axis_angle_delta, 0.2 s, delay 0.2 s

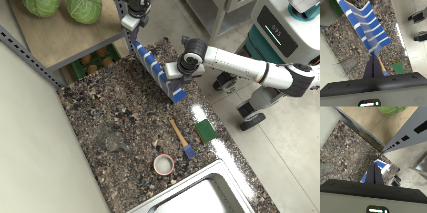R 623 -289 231, 19 -9 -98, -86 -50 -11, 2. L 587 -15 229, 22 -7 -97, -94 26 -24, 2. Camera 781 293 1147, -12 -27 -95, -88 48 -3

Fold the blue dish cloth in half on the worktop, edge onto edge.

right position: 6.1 0.7 -5.7; rotation: -0.28 -0.93 0.23 1.7; gripper: 0.0
left position: 6.0 0.7 -5.7; rotation: -0.04 -0.97 0.22 1.8; gripper: 0.0
